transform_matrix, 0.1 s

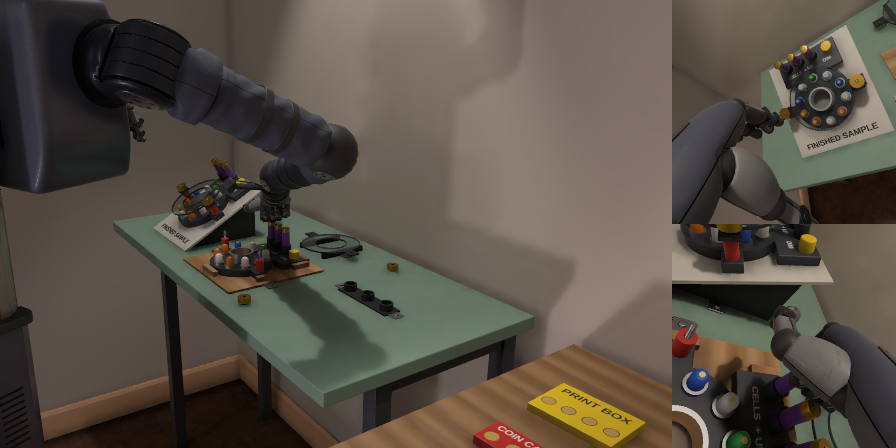R 597 -21 61, 16 12 -98, 75 63 20, 0, tips 55 91 68, 20 42 64, 4 41 63, -10 38 58, -24 37 54. L 458 315 274, 1 0 -100, -99 17 -1, 96, tips 15 12 123, 21 -106 124, 4 -106 125, -13 -107 122, -28 -104 102. Base. Camera -576 -919 526, 82 49 -29, 52 -86 1
right matrix: -0.647 0.746 0.158 0.597 0.763 0.635 0.123 -0.021 -0.009 0.200 -0.980 0.061; gripper: 0.000; thumb: 0.055 0.091 0.068; index: 0.020 0.042 0.064; middle: 0.004 0.041 0.063; ring: -0.010 0.038 0.058; little: -0.024 0.037 0.054
left matrix: -0.169 -0.986 0.008 0.458 -0.986 0.169 -0.002 0.315 0.000 -0.009 -1.000 0.274; gripper: 0.096; thumb: 0.015 0.012 0.123; index: 0.021 -0.106 0.124; middle: 0.004 -0.106 0.125; ring: -0.013 -0.107 0.122; little: -0.028 -0.104 0.102
base: 0.000 0.000 0.000

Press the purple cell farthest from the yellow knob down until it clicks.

right matrix: -0.645 0.754 0.127 0.595 0.765 0.635 0.109 -0.023 0.002 0.167 -0.986 0.064; index: 0.020 0.041 0.064; middle: 0.007 0.039 0.063; little: -0.024 0.038 0.054
left matrix: -0.169 -0.986 0.006 0.461 -0.986 0.169 -0.001 0.315 0.000 -0.006 -1.000 0.273
